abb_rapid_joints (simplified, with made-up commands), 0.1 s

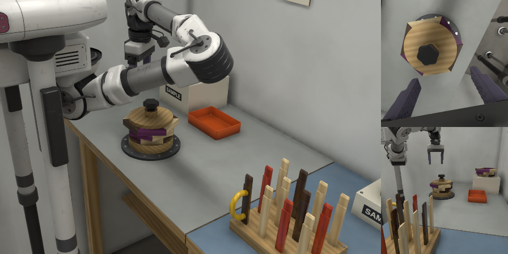R joints 58 110 -58 139 -53 93 145, 481 95 1109, 0 1 -100, -83 -55 0, 80. Torso joints 666. Base. Camera -135 -939 1587, 55 69 -47, 80 -60 5
MoveAbsJ [57.7,110.3,-58.3,138.9,-52.8,93.0,144.8], v10, fine, tool0;
g_MoveTo 79.6;
Set_torso [665.8];
Set_base [0.0,0.0,0.0];

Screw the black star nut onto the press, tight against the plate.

Stop;
